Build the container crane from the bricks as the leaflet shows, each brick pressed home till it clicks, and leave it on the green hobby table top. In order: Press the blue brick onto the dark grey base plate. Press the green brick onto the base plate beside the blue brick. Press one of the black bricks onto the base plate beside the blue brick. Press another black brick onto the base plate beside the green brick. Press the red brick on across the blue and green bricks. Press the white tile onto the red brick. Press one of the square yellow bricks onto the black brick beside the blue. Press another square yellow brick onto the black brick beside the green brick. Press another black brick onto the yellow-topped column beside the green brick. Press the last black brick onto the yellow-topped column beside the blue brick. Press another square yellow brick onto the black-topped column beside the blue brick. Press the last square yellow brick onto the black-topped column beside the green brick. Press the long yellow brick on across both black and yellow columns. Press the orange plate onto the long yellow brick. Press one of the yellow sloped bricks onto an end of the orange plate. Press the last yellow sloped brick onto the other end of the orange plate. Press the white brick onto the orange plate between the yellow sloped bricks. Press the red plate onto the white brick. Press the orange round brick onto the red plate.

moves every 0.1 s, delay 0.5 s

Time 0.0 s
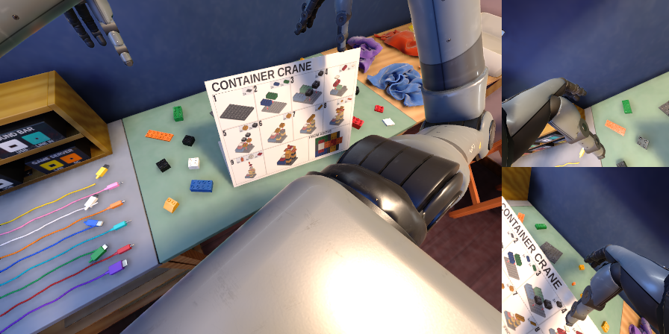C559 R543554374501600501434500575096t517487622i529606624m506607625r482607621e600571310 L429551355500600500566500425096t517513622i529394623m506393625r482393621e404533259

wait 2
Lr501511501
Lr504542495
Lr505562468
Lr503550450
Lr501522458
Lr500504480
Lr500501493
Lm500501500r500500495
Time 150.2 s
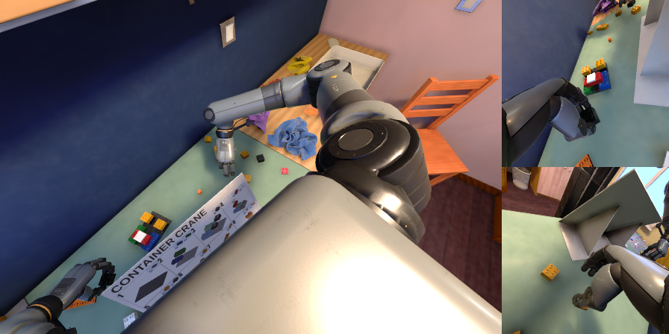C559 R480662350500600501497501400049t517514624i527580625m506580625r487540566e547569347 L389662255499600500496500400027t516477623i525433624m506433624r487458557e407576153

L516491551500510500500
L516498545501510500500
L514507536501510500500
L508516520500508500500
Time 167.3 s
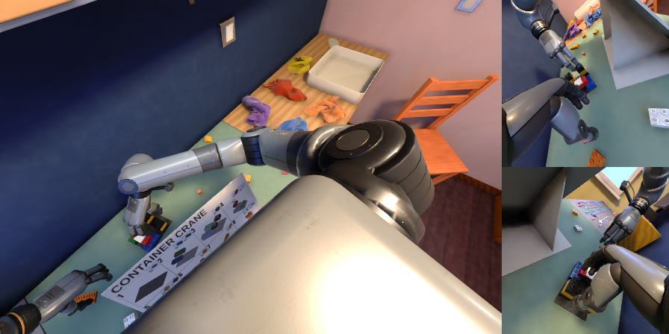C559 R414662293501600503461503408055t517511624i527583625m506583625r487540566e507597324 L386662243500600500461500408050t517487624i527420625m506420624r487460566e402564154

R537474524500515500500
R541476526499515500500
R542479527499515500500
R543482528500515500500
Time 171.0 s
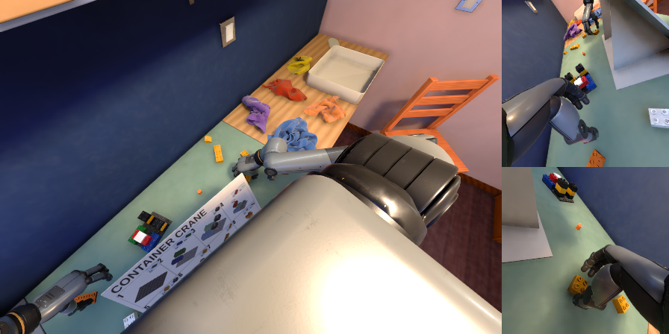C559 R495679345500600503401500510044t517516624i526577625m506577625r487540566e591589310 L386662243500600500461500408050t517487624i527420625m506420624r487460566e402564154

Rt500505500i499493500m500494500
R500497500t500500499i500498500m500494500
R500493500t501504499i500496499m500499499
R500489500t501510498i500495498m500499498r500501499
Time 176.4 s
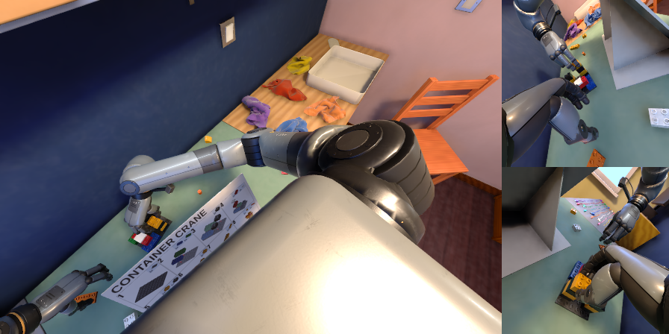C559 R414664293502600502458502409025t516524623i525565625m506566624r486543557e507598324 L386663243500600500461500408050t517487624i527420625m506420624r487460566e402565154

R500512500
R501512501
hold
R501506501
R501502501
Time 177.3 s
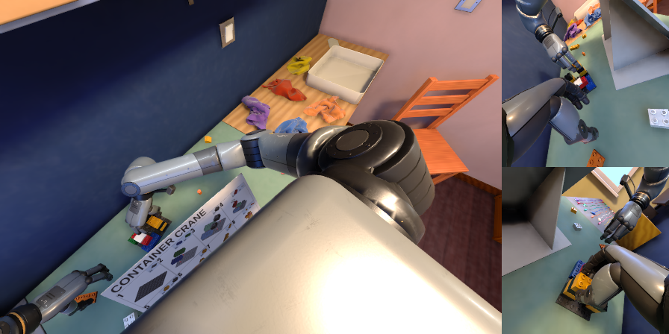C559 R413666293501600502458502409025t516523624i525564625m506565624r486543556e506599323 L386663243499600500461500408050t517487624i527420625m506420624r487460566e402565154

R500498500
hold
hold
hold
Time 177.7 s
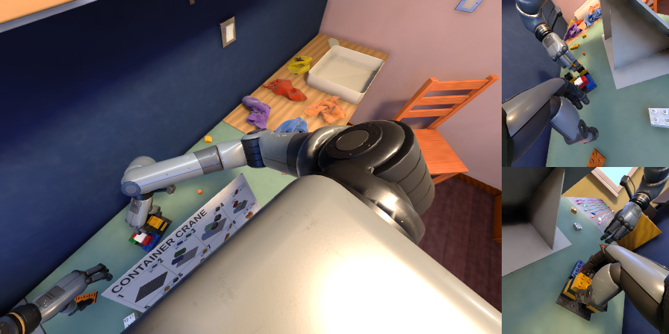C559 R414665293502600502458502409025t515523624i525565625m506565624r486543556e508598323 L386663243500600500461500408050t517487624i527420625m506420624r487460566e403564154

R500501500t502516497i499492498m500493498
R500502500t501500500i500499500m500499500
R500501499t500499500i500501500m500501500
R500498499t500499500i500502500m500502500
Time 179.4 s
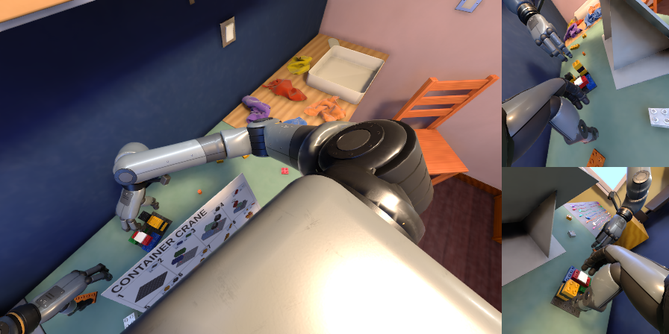C559 R418648298501600502455503411055t517510624i527582625m506583625r487540565e517594333 L386662243500600500461500408050t517487624i527420625m506420624r487460566e403564154

R537500541500505500500
R537500541500504500500
R537500541500504499500
R537501541501505499500
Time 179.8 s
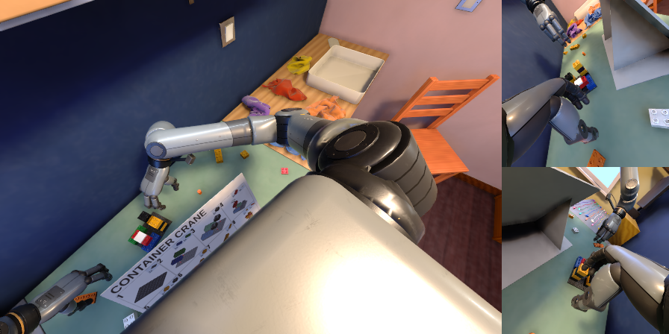C559 R434646315500600502448502414056t517510624i527582625m506583625r487540567e535591337 L386662243500600500461500408050t517487624i527420625m506420624r487460566e402564154

R536501540501505500500e528484501
R536500540500505500500
R536500541500504500500
R537501541500504500500
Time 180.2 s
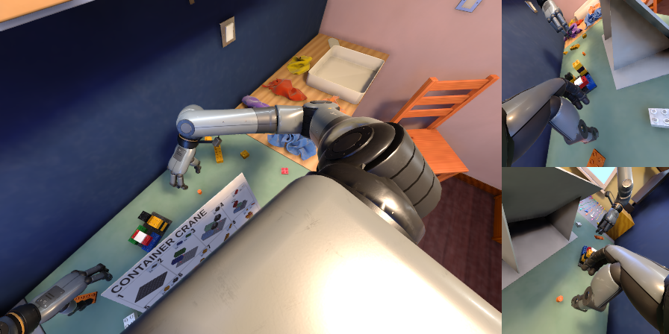C559 R450646332500600501443501418056t517510624i527582625m506583625r487540567e550587339 L386662243500600500461500408050t517487624i527420625m506420624r487460566e402564154

R537501541500505500500
R537504540500505500500
R536509539501504500500
R533517537501504500500e503497500
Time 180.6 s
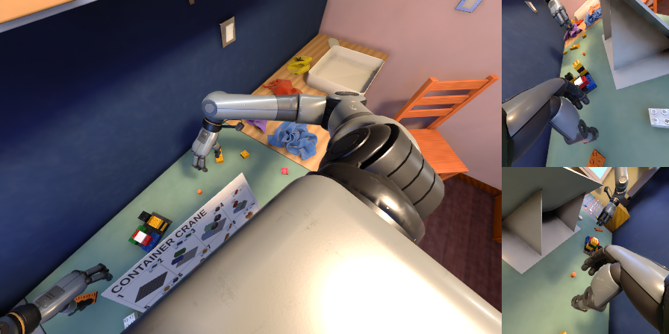C559 R466646350500600502437501422056t517510624i527582625m506583625r487540567e562581339 L386663243500600500461500408050t517487624i527420625m506420624r487460566e402565154

R529526533500505500500
R518534521500505500500
R507539507501505500500
R501535501501504499500
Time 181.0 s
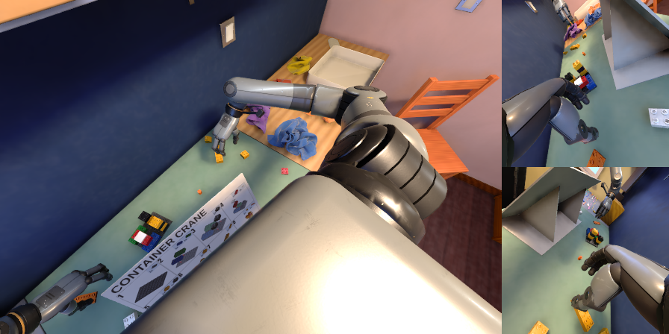C559 R482647367499600501432500427056t517510624i527582625m506583625r487540567e568578338 L386663243500600500461500408050t517487624i527420625m506420624r487460566e402565154

R500527499501503500500
R499519500
R500514500
R500509500
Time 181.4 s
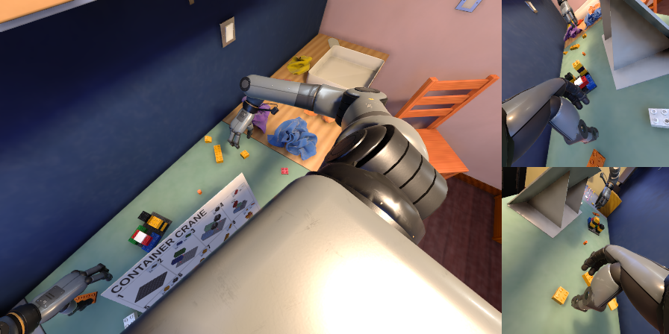C559 R492659378499600501427500432056t517510624i527582625m506583625r487540567e565582336 L386662243500600500461500408050t517487624i527420625m506420624r487460566e402564154

R500505500
hold
hold
hold
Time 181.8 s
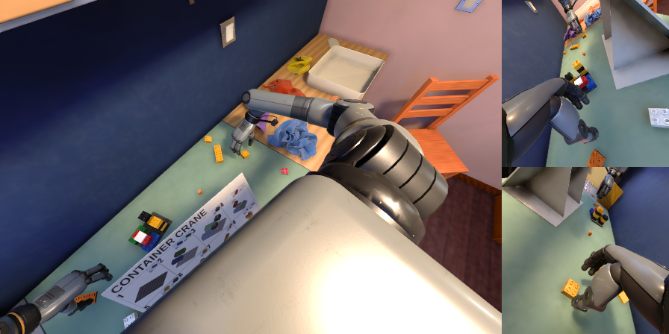C559 R492670379498600502425500434056t517510624i527582625m506583625r487540567e562586336 L386662243500600500461500408050t517487624i527420625m506420624r487460566e402564154

R500500500
hold
hold
R501508498499501499500t500504500i500496500m500495500
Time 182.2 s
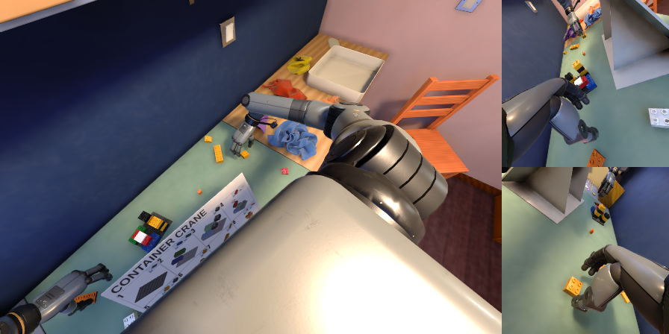C559 R492672379498600502425500434056t517510624i527582625m506583625r487540567e561587335 L386662243500600500461500408050t517487624i527420625m506420624r487460566e402564154

R502516497
R502516498500501499500t500505500i500495500m500495500
R500512500t500504500i499494500m500494500
R500508500t500504500i499494500m500494500
R500504500t500504500i499493500m500494500
Rt500504500i499493500m500494500
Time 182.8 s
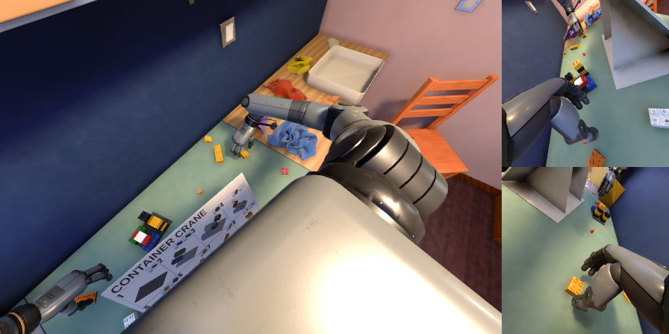C559 R493676378499600501424500435050t517513624i526579625m506579625r487540567e560589335 L386662243500600500461500408050t517487624i527420625m506420624r487460566e402564154

Rt500505500i499493500m500494500
R500500500t500505500i499492500m500494500
Rt500506499i499492499m500494499
R500497500t500503499i500497499m500499499
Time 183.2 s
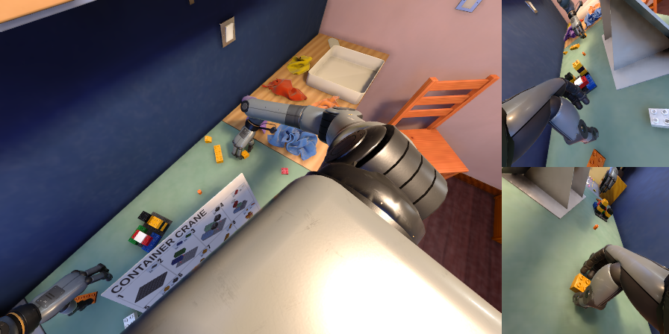C559 R493679378500600501424501435038t517518624i526572625m506572625r487540567e558590334 L386662243500600500461500408050t517487624i527420625m506420624r487460566e402564154

R500493500t500508499i500496499m500498499r500500499
R500489500t501512497i500495498m500497498r500500497
R500488499t501513497i500494498m500495498
R500492500r500500497
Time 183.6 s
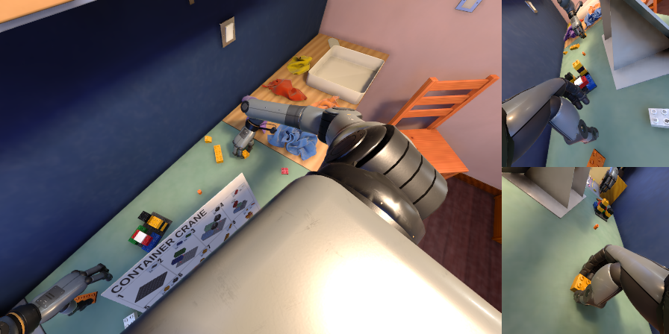C559 R493679378500600501424501435028t517521624i525565626m506566625r487540567e558590334 L386662243500600500461500408050t517487624i527420625m506420624r487460566e402564154

R500497500t501511498i499493498r500500497
R500500500499500500500r500500497
R500500500
Rr500500497
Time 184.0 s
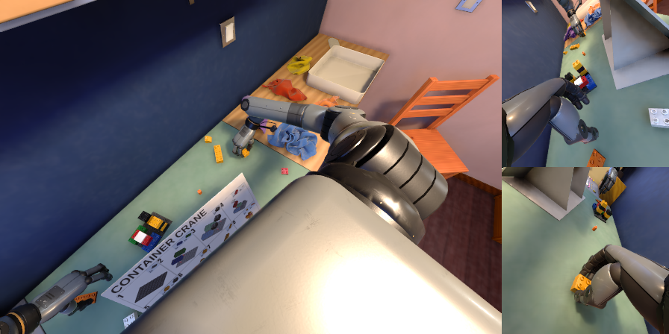C559 R493676378500600502424501435027t517522623i525565625m506566624r487540564e560589335 L386662243500600500461500408050t517487624i527420625m506420624r487460566e402564154

R500498500
R500490500500499500500
R498480498500497500500r500501498
R490475491500496500500e508487505
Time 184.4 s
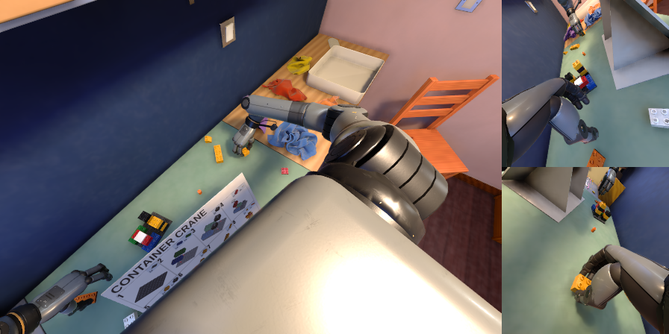C559 R493675378500600501424501435027t517522623i525565625m506566624r487540561e560588335 L386662243500600500461500408050t517487624i527420625m506420624r487460566e402564154

R480475482500496500500
R469479473500495500500t502511498r500501499
R462484467500495500500
R459488464499495500500
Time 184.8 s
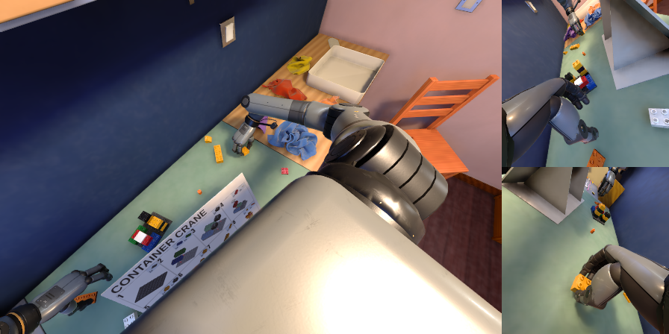C559 R493671377500600501425501434027t517522623i525565625m506566624r487541558e562587335 L386662243500600500461500408050t517487624i527420625m506420624r487460566e402564154

R459490464499495500500
R458491464500495500500
R459492464500495501500
R459492464500496501500e476506503
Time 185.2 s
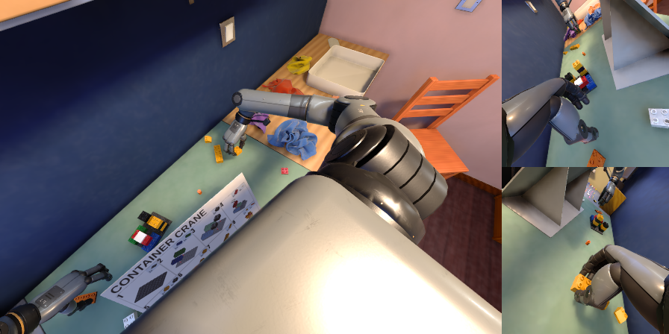C559 R480661367500600502430501429027t517522623i525565625m506566624r487542557e562584337 L386662243500600500461500408050t517487624i527420625m506420624r487460566e402564154

R459492464500496500500
R459492464500495500500
R459492464499495500500
R459492464499495500500
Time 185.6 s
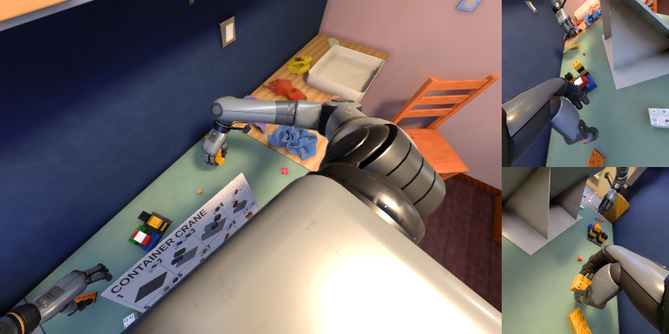C559 R463658352500600501435501424027t517522623i525565625m506566624r487542556e555587337 L386662243500600500461500408050t517487624i527420625m506420624r487460566e402564154

R459492464500495501500
R459492464500495501500
R459492464500496500500
R459492465500496500500
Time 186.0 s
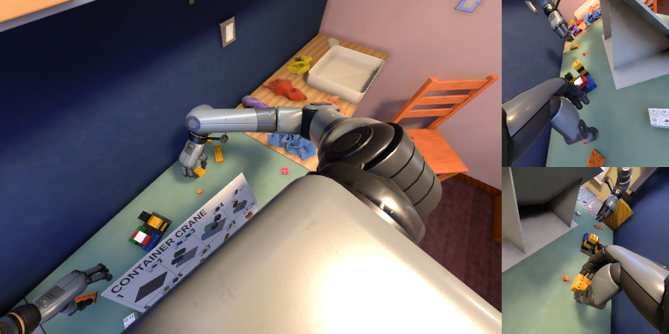C559 R445654336500600501440501420027t517522623i525565625m506566624r487542556e542591338 L386662243500600500461500408050t517487624i527420625m506420624r487460566e402564154

R459492465500495500500
R459494464501495500500
R459497465501495501500
R465505469500496501500
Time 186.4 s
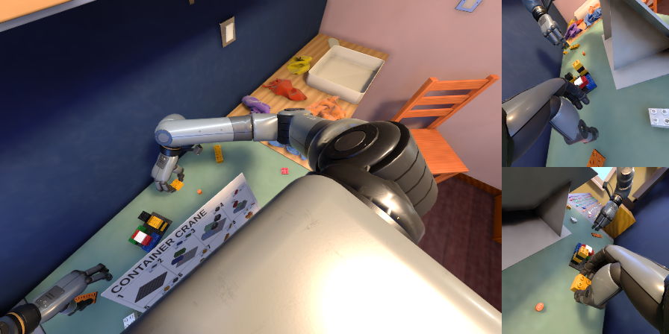C559 R426651321500600501446501416027t517522623i525565625m506566624r487542556e525593335 L386662243500600500461500408050t517487624i527420625m506420624r487460566e402564154

R472512476500496501500
R485519486500496501500e478498484
R495522496500497501500e489500490
R500520501
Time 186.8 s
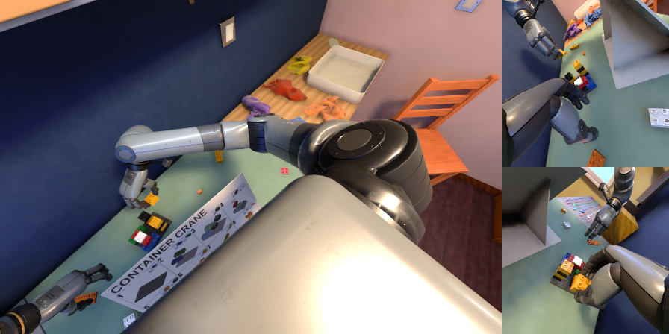C559 R409649305501600502453502412027t517522623i525565625m506566624r487542556e505592329 L386662243500600500461500408050t517487624i527420625m506420624r487460566e402564154

R501514501
R500508500
R500504500
R500502500
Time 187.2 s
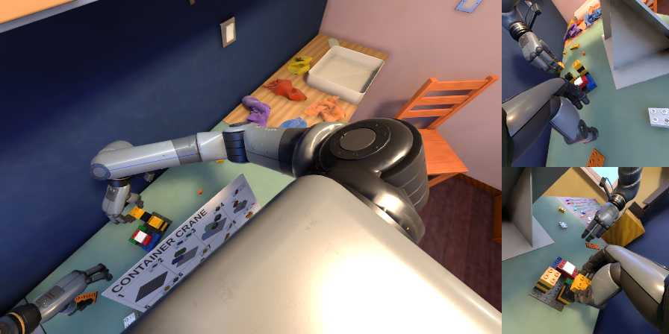C559 R401656299500600502458502409027t517522623i525565625m506566624r487542556e495591322 L386663243500600500461500408050t517487624i527420625m506420624r487460566e403565154

hold
hold
hold
hold
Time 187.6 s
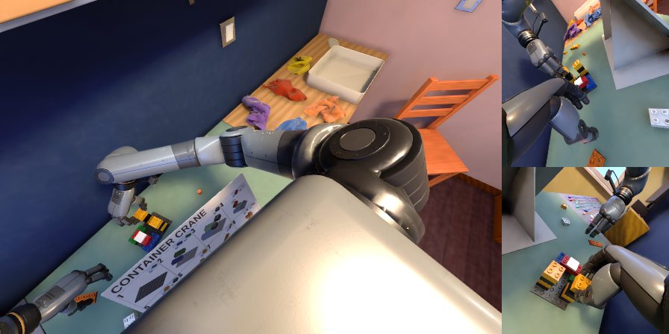C559 R401660299500600502458502409027t517522623i525565625m506566624r487542556e494592320 L386663243500600500461500408050t517487624i527420625m506420624r487460566e402564154

R499503501500500499500t501519496i499489497m500493498r500500501
R498506501500500498500t502528492i499485495m500488496
R498507501t502529491i499484494m500488495
R499505501t503529491i499483495m500486495r500501499
hold
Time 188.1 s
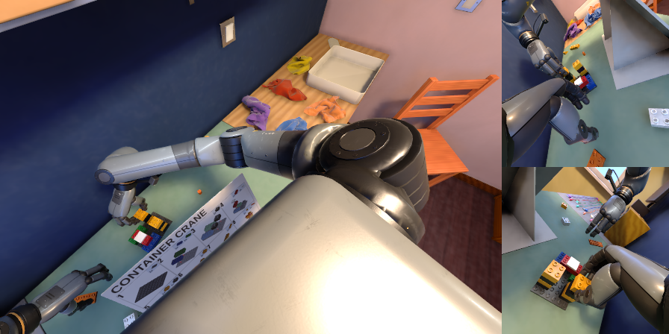C559 R401661299500600502458502409027t517522623i525565625m506566624r487542556e494592320 L386663243500600500461500408050t517487624i527420625m506420624r487460566e402564154

R500501500
hold
hold
R500506500
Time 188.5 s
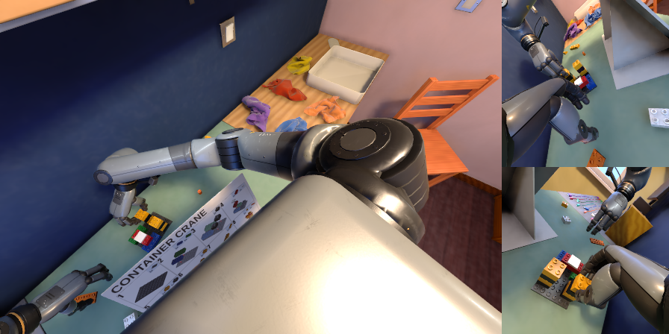C559 R400663299502600502458502409026t516523623i525564625m506565624r486542557e492592318 L386663243500600500461500408050t517487624i527420625m506420624r487460566e403564154

R500510500
R500512500
R500512501
R500512501
R500510500
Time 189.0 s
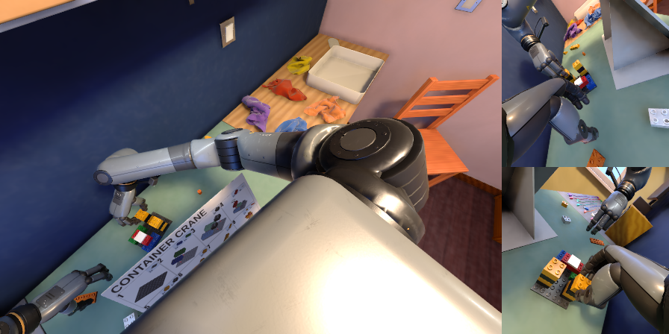C559 R400663299501600502458502409025t516523623i525564625m506565625r486543556e491592317 L386663243500600500461500408050t517487624i527420625m506420624r487460566e402565154

R500506500
R501501500
R501498500t505531490m500489495 L499500500
R500496500
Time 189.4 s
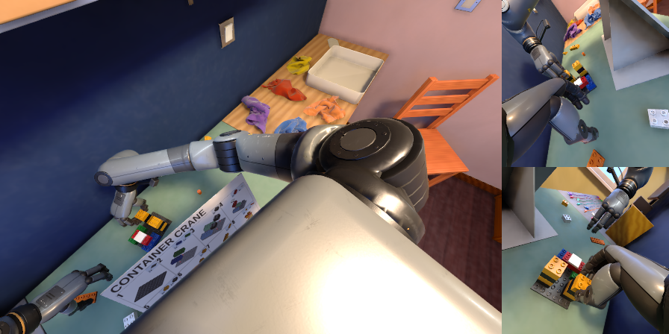C559 R399665300501600502458502409025t516522623i525564625m506564624r486543556e490592316 L386662243499600500461500408050t517487624i527420625m506420624r487460566e402565154

R500496501
R501497501
hold
hold
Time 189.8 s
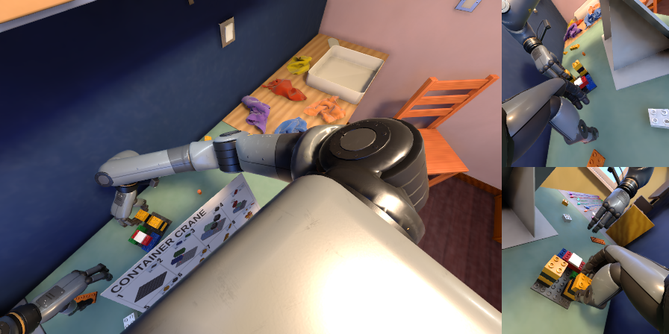C559 R400665299501600502458502409026t516522624i525564625m506564624r486543556e491592317 L386662243500600500461500408050t517487624i527420625m506420624r487460566e402564154

hold
R500502500t503523494i499487496m500491497
R500503500t501508499i500496499m500497499
Rt500499500i500501500m500501500
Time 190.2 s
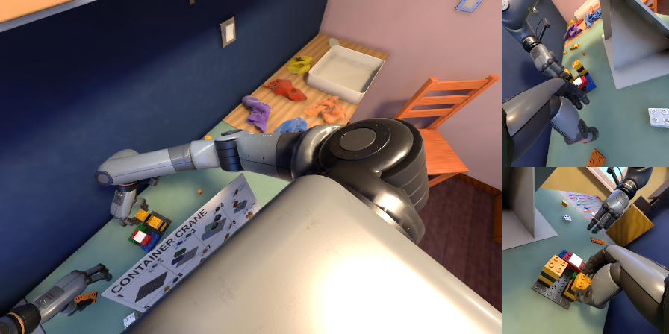C559 R400664299501600502458502409025t517522623i525564625m506565624r486543556e492592317 L386662243500600500461500408050t517487624i527420625m506420624r487460566e402564154

R500498500t500499500i500501500m500501500
R500491500t500499500i500502500m500502500
R500485500t500499500i500502500m500502500
R501483500t500496500i501506500m500505500r500499502
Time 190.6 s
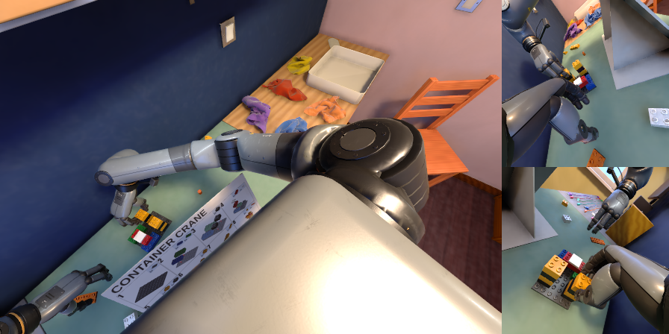C559 R400665299502600502458502409026t517522624i525564625m506565624r486543556e492592317 L386662243500600500461500408050t517487624i527420625m506420624r487460566e403564154

R501481500t500492500i501512499m500510500r500499505
R501476501499503500500t500490500i501514499m500514500r500499505
R503472504499506500500t500494500r500499505
R514477518500508500500t500498500r500499505e524498523
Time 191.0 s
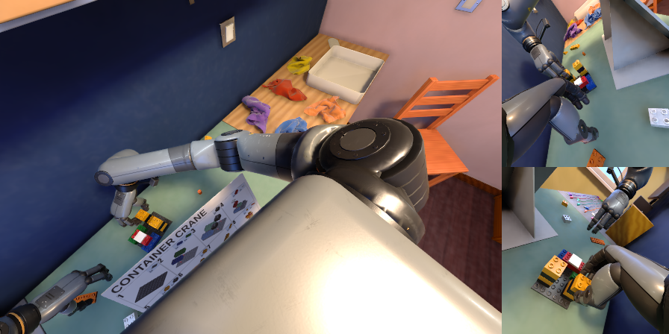C559 R400663299501600502458502409031t517520624i525567626m506567625r486543556e492592318 L386662243500600500461500408050t517487624i527420625m506420624r487460566e403564154

R525485532500510500500r500499504e535500526
R531495541500511500500r500499503e541503523
R533502544500511500500e541503519
R533506544500511500500
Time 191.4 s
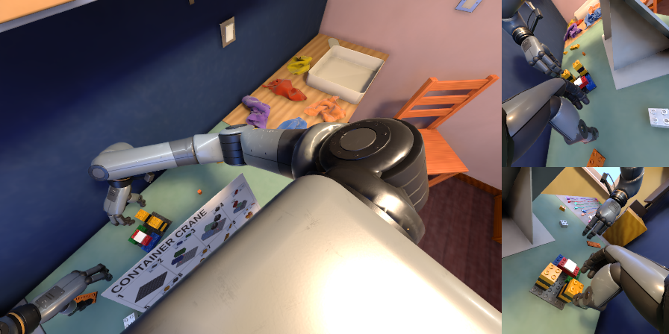C559 R400653300501600501455502411052t517511624i527580625m506579625r487542561e496591323 L386662243500600500461500408050t517487624i527420625m506420624r487460566e403564154

R532506543500512500500
R532506543500512500500 L500500500
R533507544500511500500
R533507544500511500500
